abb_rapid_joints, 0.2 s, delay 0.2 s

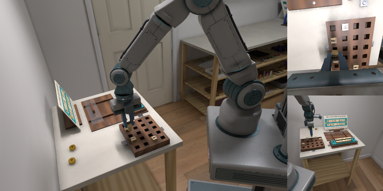R joints -21 23 -12 117 7 41 -122, 490 86 92, 1 0 -100, -80 -60 0, 18. Torso joints 519. Base. Camera 243 714 615, 23 -83 -51, -97 -22 -8
MoveAbsJ [-21.5,23.0,-12.1,116.7,7.2,40.7,-121.9], vmax, fine, tool0;
g_MoveTo 17.9;
Set_torso [519.4];
Set_base [0.0,0.0,0.0];

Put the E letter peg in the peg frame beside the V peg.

MoveAbsJ [-11.9,23.0,-13.2,112.2,7.3,45.5,-132.0], vmax, fine, tool0;
g_MoveTo 0.0;
